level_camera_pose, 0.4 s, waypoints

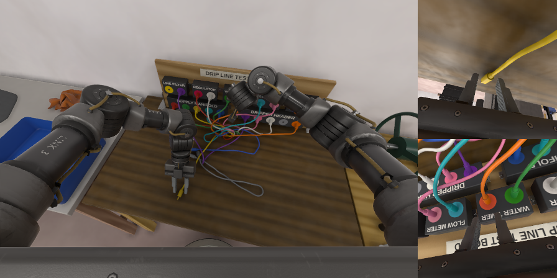R 145 505 583, 21 64 74, -96 0 27, 28. L -113 698 253, -6 82 -58, 99 0 -10, 34. Base. Head 0 54. Camera 723, 0 81 58, 100 0 0
R536626396521564574404500527028 L472675313494582442599500490034 B500500500 E500500

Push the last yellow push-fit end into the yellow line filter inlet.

R536626396522564574404501528028 L472677313494582443599500490034
